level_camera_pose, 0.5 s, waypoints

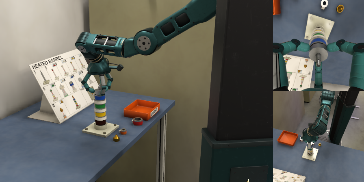R -156 482 1396, -1 100 0, -63 -1 -77, 43, tips 0 -30 136, 25 15 136, -25 15 135. Base. Camera 652, 0 32 95, 100 0 0
R461620599499600500437499423043t500500500i500500500m500500500 B500500500

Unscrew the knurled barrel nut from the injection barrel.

R461620599500600500426500433043m499500501
